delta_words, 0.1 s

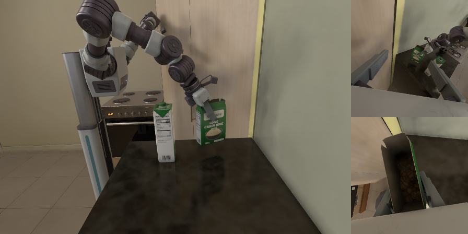R 121 274 710, 46 87 18, 35 1 -94, 47. L -14 30 1063, 62 32 -71, -75 -1 -66, 104. Camera 1331, -2 35 94, 100 6 0

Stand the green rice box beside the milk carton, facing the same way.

R left 24 up 27 near 29 ccw 8 close 3 L left 1 tipaway 0
